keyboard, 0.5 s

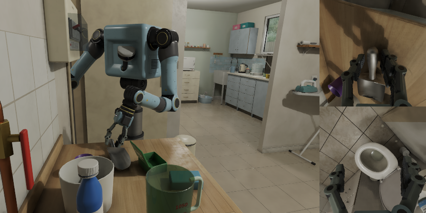R -756 347 1121, 0 100 0, 86 0 -51, 104. L -190 384 833, -37 90 -23, 82 43 37, 35. Camera 407, 1 25 97, 100 -4 0

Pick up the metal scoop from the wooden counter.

L> x35
